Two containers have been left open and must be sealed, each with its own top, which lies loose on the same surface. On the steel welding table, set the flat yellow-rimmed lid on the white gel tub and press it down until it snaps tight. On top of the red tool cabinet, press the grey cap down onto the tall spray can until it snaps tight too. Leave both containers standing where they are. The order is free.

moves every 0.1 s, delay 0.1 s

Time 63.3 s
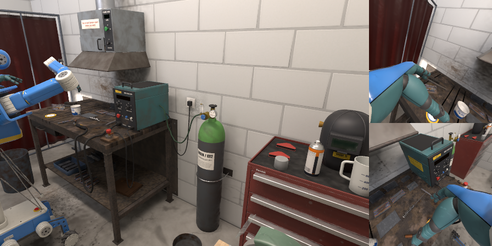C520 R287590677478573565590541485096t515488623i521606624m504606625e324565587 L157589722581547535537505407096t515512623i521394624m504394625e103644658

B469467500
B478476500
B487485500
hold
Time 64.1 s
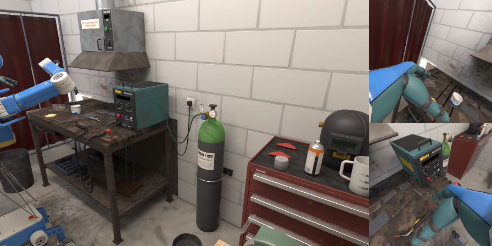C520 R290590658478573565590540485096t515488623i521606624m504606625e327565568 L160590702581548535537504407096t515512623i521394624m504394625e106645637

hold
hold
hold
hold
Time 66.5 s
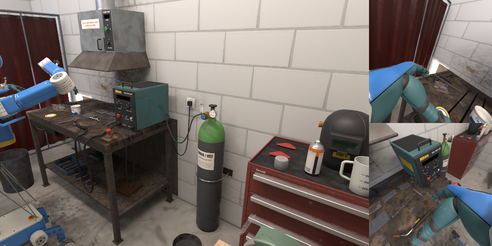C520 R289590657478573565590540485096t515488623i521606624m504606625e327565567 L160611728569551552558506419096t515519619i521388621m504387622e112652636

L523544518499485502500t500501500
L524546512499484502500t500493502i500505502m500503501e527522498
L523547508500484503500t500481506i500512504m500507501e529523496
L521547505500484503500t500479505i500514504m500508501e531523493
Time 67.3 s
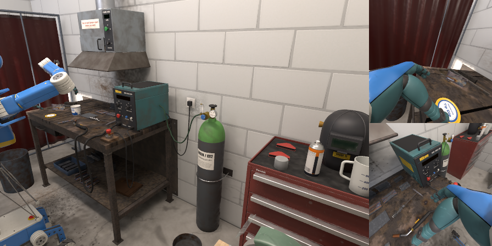C520 R290590657478573565590540485096t515488623i521606624m504606625e327565567 L175648739539555574585509449096t515514621i521391622m504389622e134669634

L501508500m500499500
hold
L499498499
hold
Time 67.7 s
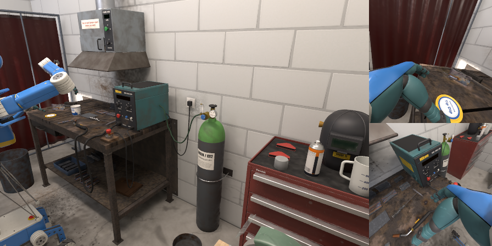C520 R290590657478573565590540485096t515488623i521606624m504606625e327565567 L176652740535555576588509453096t515518620i521389621m504388622e137671633

hold
hold
L500497498
L500496497
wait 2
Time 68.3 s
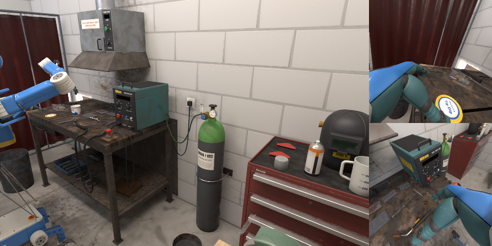C520 R290590657478573565590541485096t515488623i521606624m504606625e327565567 L176652739535555576587509452096t515518620i521389621m504388622e137671633

hold
L507509507
L514519516499500501500
L520527523
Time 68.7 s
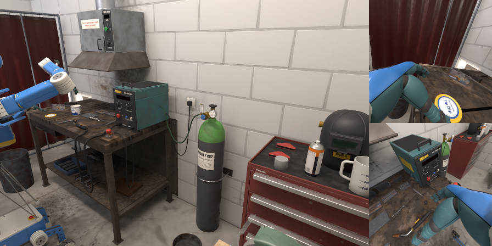C520 R290590657478573565590540485096t515488623i521606624m504606625e327565567 L177654741535555576587509452096t515518620i521389621m504388622e138671633

L520527525e518501513
L517524523e515500512
L512517519e512499511
L508511514e510499509
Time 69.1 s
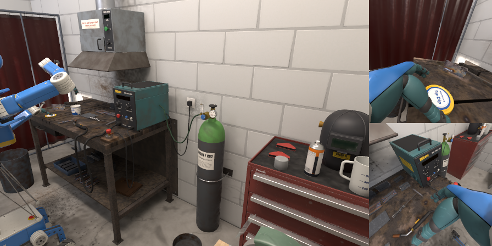C520 R290590657478573565590541485096t515488623i521606624m504606625e327565567 L185665751535556575587510452096t515518620i521389621m504388622e145672638

L505507510e507499507
L503503505e504499505
hold
hold
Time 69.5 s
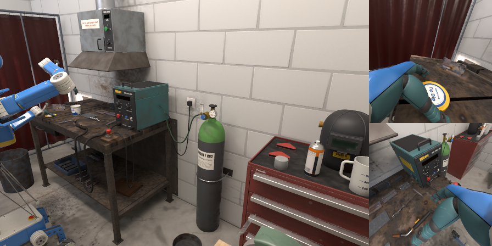C520 R290590657478573565590541485096t515488623i521606624m504606625e327565567 L187668755535556575587509452096t515518620i521389621m504388622e148671641

hold
L499499499
L499501500
L500503500500499500500
L500504499
L500503499
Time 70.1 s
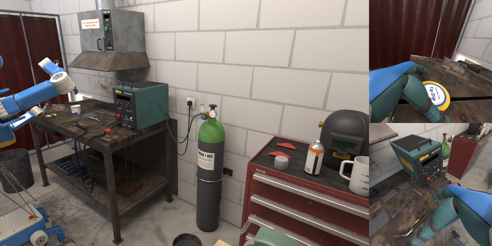C520 R290590657478573565590541485096t515488623i521606624m504606625e327565567 L187669756535556575588509453096t515518620i521389621m504388622e148671641

L500503499
L500498499
Lt497500500
hold
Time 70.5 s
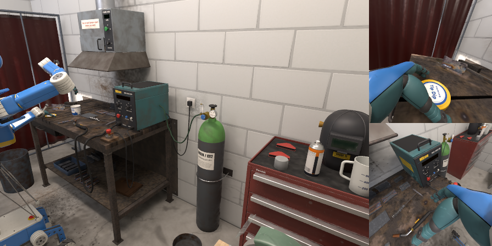C520 R290590657478573565590540485096t515488623i521606624m504606625e327565567 L187670755535556575588509453096t517518620i521389621m504388622e149672640

hold
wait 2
Lt499496502i500505503m500505503
Lt499488504i500512504m500512503
Li500513504m500512503
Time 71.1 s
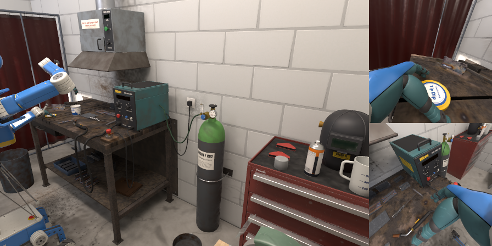C520 R290590657478573565590541485096t515488623i521606624m504606625e327565567 L187670755534556575588509453096t516518620i521389622m504389623e149672640

Lt499490503i500511502m500511501
Li500513500m500513500
Li500512500m500512500
Lt499508497i500511500m499500500
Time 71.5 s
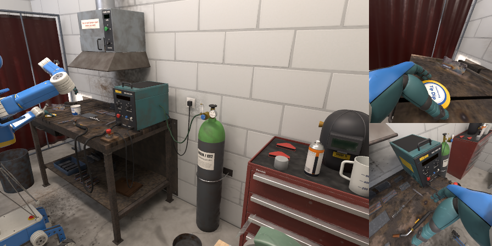C520 R290590657478573565590541485096t515488623i521606624m504606625e327565567 L187670755534556575588509453089t517507624i521405626m504402625e149672640

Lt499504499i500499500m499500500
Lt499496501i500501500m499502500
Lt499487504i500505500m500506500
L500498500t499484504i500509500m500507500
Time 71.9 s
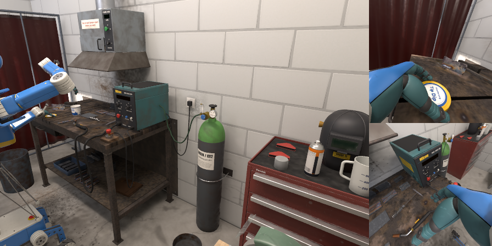C520 R290590657478573565590541485096t515488623i521606624m504606625e327565567 L187670755534556576588510453089t516512623i521412625m505404625e149672640

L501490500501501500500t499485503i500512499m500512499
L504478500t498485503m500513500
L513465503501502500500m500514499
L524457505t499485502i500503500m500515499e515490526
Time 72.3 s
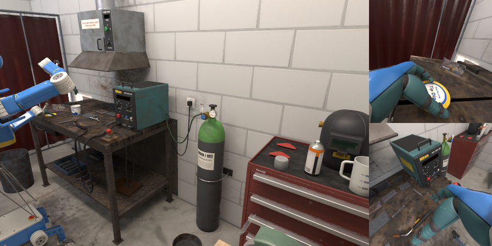C520 R290590657478573565590541485096t515488623i521606624m504606625e327565567 L187667756535555576587510452077t516506625i521424625m504404625e149671641

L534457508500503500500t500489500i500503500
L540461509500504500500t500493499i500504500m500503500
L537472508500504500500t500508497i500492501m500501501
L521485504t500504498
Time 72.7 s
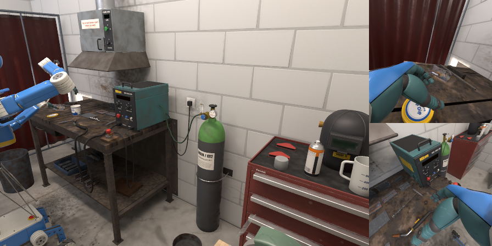C520 R290590657478573565590540485096t515488623i521606624m504606625e327565567 L200651759538555574585510449050t515488627i521428625m504419624e157667653

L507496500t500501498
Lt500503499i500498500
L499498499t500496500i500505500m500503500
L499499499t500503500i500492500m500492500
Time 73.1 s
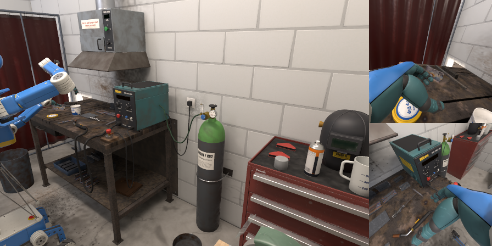C520 R290590657478573565590541485096t515488623i521606624m504606625e327565567 L205647760539555573585510448057t515492625i521419626m504419625e161665656

L496503497500499500500t500514500i500479500m500479500
L492508495t500525496i500468495m500471498
L489511494500499500500t500522495m500476497
L487513493500498500500t500513495
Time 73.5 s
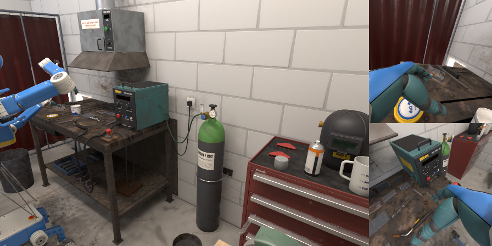C520 R290590657478573565590541485096t515488623i521606624m504606625e327565567 L204649760539555574585510448088t515505625i521401626m504402625e160666654

L486515492m500494498
L485517492500498500500
L485517492500498500500
L485516492500498500500e489505487
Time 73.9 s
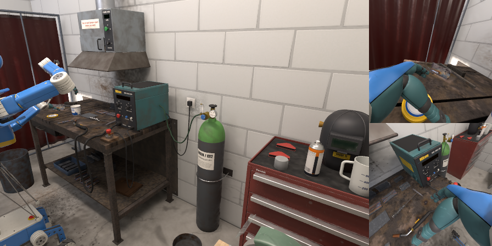C520 R290590657478573565590541485096t515488623i521606624m504606625e327565567 L198656757537556575586510450096t515517620i521389621m504388622e156669649

L487516493500498499500e490504489
L490514495
L494512496500499500500
L496510497
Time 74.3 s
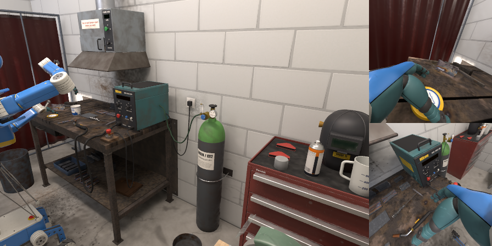C520 R290590657478573565590541485096t515488623i521606624m504606625e327565567 L193663755536555575587509452096t515518620i521389621m504388622e152671644

L499508498
L500507499
L500506499
L500505499
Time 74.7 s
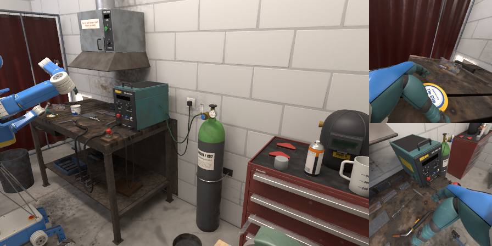C520 R290590657478573565590541485096t515488623i521606624m504606625e327565567 L192667754535555576588509453096t515518620i521389621m504388622e152672641

hold
hold
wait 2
L499500499
L499502499
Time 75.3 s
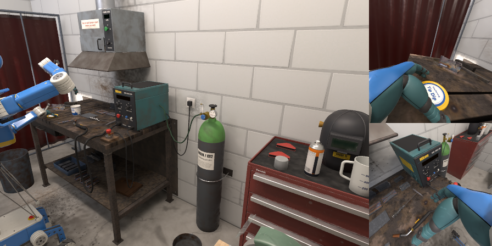C520 R290590657478573565590541485096t515488623i521606624m504606625e327565567 L192669754535555576588509453096t515518620i521389621m504388622e152672641

L498504499
L499503499
L499503499
L500503499
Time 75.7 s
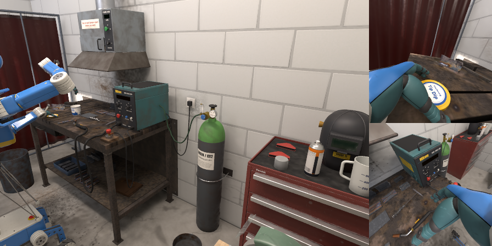C520 R290590657478573565590541485096t515488623i521606624m504606625e327565567 L192670754535555576588509453096t516518620i521389621m504388622e152672640

L500498499
hold
Lt498501500
Lt498501500
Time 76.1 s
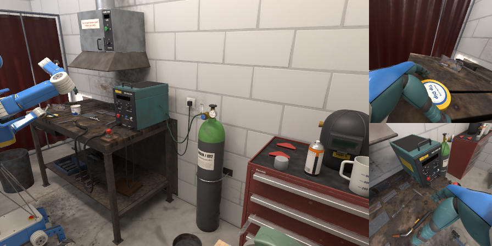C520 R290590657478573565590541485096t515488623i521606624m504606625e327565567 L192671754535555575588509453096t516518620i521389621m504388622e152672640

hold
hold
L500498499t498497502i500503502m500505503
Lt499488504i500510504m500512503
Lt499487504i500510504m500512503
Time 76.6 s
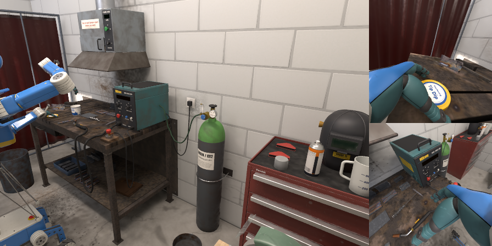C520 R290590657478573565590541485096t515488623i521606624m504606625e327565567 L192670754535555575588509453096t515517621i521390622m504390623e152672640

L500498499t500486503i500510503m500512501
Lt499493501i500509501m499513500
Lt500506498i500514500m499513500
Li500512500m499513500
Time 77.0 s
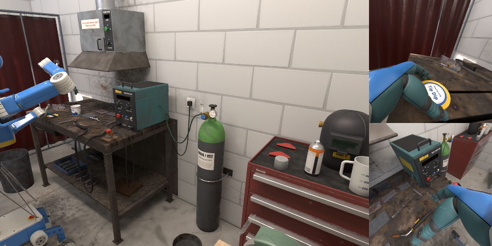C520 R290590657478573565590541485096t515488623i521606624m504606625e327565567 L192670754535555576587510452090t515509623i521404625m505403625e152672640

Li500512500m499499500
Lt500497501i500500501m499499501
Lt499488503i500501500m499499500
Lt500482505i500506500m499507500
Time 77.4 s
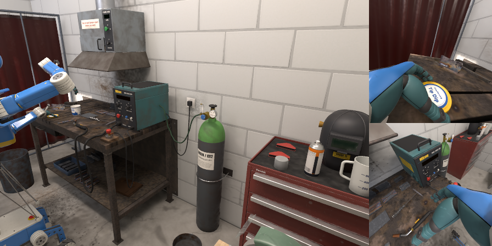C520 R290590657478573565590541485096t515488623i521606624m504606625e327565567 L192670754535555576587510453088t516514622i521414626m505407625e152672640

Lt500484504i500509500
Lt500483504i500511499m500514499
Lm500515499
hold
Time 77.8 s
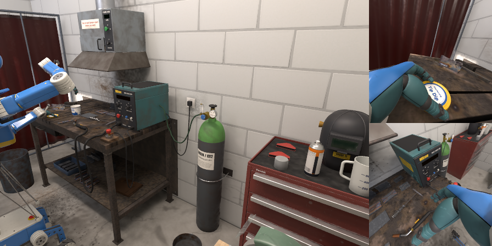C520 R290590657478573565590541485096t515488623i521606624m504606625e327565567 L192670754535555576587510452079t516509624i521424625m505406625e152672640

Lt499484503
hold
Lt497485502m500514499
L499499500
L499493500
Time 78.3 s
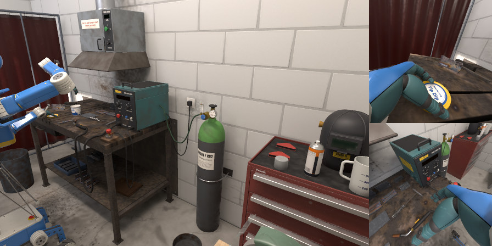C520 R290590657478573565590541485096t515488623i521606624m504606625e327565567 L192670754535555576588510453077t517508624i521426625m505405625e152672640

L501484500
L508471502m500515499
L517462504500502500500
L526457507500503500500e517488528
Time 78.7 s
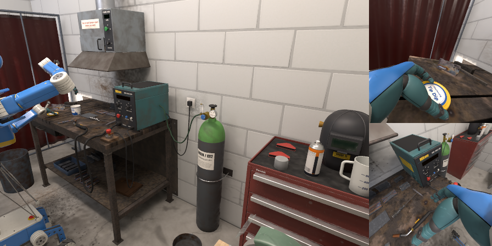C520 R290590657478573565590540485096t515488623i521606624m504606625e327565567 L194663755535555575587509452077t516508624i521426625m504405625e153672642

L532458509500503500500e521486531
L539465512500504500500e526485530
L544473514501505500500e530485527
L547482514501505500500e531485523
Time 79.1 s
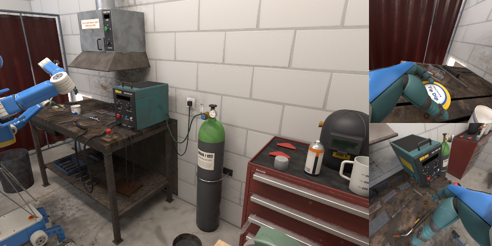C520 R290590657478573565590540485096t515488623i521606624m504606625e327565567 L208648759539556573585509448077t516508624i521426625m504406625e162667654

L549487514500505500500e532484520
L549492514500505500500
L547495514500505500500t497486502
L538501511
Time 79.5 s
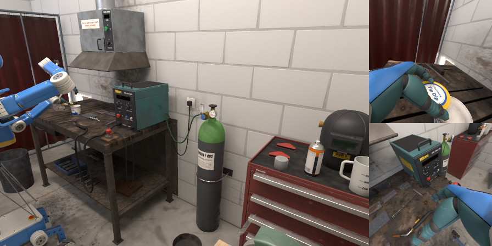C520 R290590657478573565590540485096t515488623i521606624m504606625e327564567 L227644766544556571581510442077t516508624i521426625m504406625e175660662

L529504508
L519506505
L514503503
L508502501
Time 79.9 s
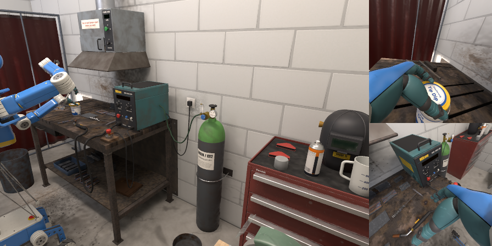C520 R290590657478573565590541485096t515488623i521606624m504606625e327564567 L239646769545556570580510441077t514508624i521426625m504406625e184656665

L503501500
L499501499
hold
L499499499t500486503m501515500
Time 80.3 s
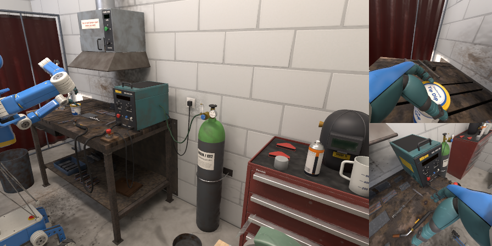C520 R290590657478573565590541485096t515488623i521606624m504606625e327564567 L240647770545556570580510441077t514508624i521426625m504406625e185656665

hold
hold
L500499499
L500501500
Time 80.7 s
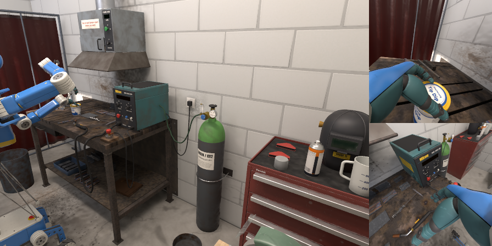C520 R290590657478573565590541485096t515488623i521606624m504606625e327564567 L240647770545556570580510441077t515508624i521426625m504406626e185656665

L500503500
L500504499
L500504499
L499505499
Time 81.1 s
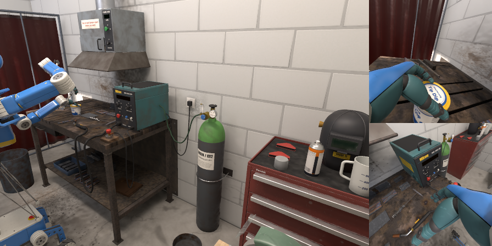C520 R290590657478573565590541485096t515488623i521606624m504606625e327564567 L240649770545555570580510441077t516508624i521426625m504406626e185656665

L500498499t496487502
L500497499
hold
hold
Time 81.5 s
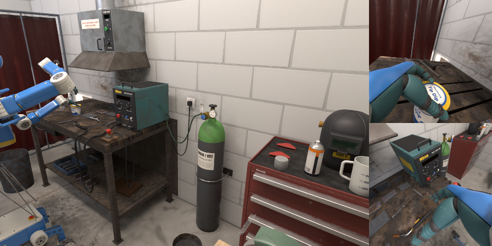C520 R290590657478573565590541485096t515488623i521606624m504606625e327564567 L240649770545555570580510441077t514508624i521426625m505406626e185656665

hold
Lt500486503
L499497499
L499493499
L499490499
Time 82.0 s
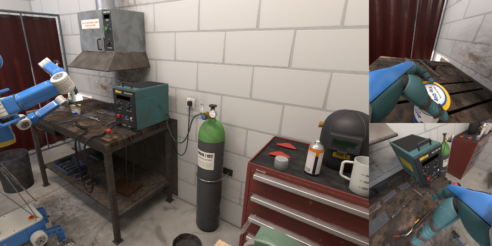C520 R290590657478573565590541485096t515488623i521606624m504606625e327564567 L240649770545556570580510441077t515509624i521426625m505406626e185656665

L500490499
L499493499
hold
L498499500
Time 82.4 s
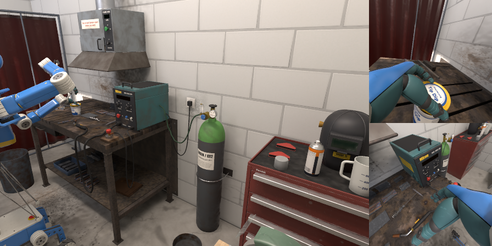C520 R290590657478573565590541485096t515488623i521606624m504606625e327564567 L240646770545555570580510441077t515509624i521426625m505406626e186655665

hold
L499499499
hold
hold
hold
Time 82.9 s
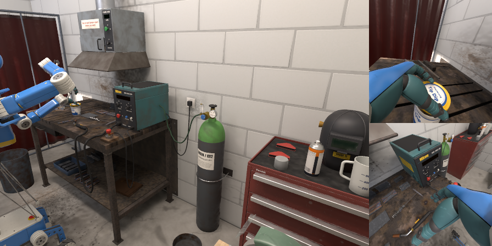C520 R290590657478573565590541485096t515488623i521606624m504606625e327564567 L240646770545556570580510441077t515509624i521426625m505406626e186655665

L500500499
L500502499
L500504499
L500504499
L499504499
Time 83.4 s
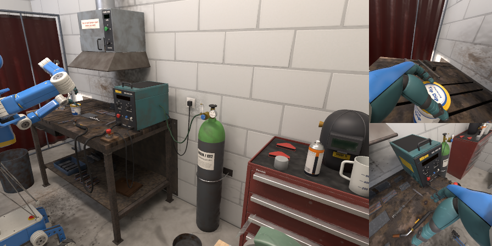C520 R290590657478573565590541485096t515488623i521606624m504606625e327564567 L240648770545556570580510441077t515509624i521426625m505406626e185656665

L499503499
L499504499
L500506499
L500498500500500500500
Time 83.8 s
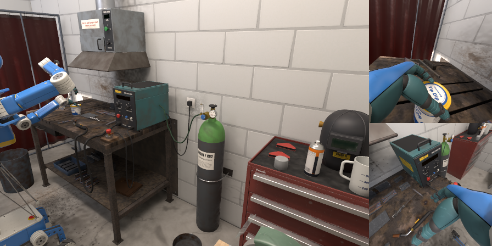C520 R290590657478573565590541485096t515488623i521606624m504606625e327564567 L240649770545555570580509441077t518509624i521426625m505406626e185656664

hold
L500497500
hold
hold
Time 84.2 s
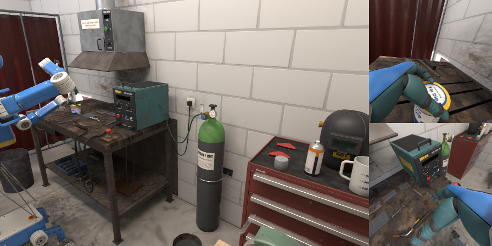C520 R290590657478573565590541485096t515488623i521606624m504606625e327565567 L240649770545555570580509441077t516508624i521426625m505406626e185656664

hold
L500494499
L500490499
L499489499
L498493499
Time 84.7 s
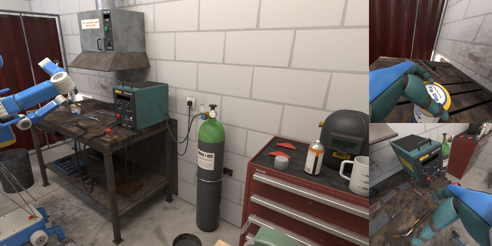C520 R290590657478573565590541485096t515488623i521606624m504606625e327564567 L240647770545555570580509441077t516508624i521426625m504406626e186656665

hold
hold
hold
L499500498
L499502498
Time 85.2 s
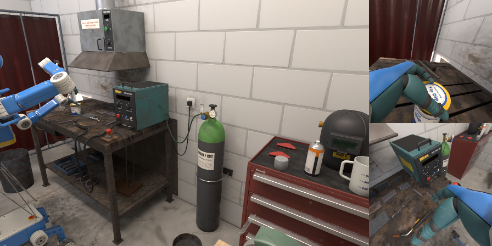C520 R290590657478573565590541485096t515488623i521606624m504606625e327564567 L240646770545555570580509441077t516508624i521426625m504406626e186656665

L500503499
L500504499
L500504499
L500504499
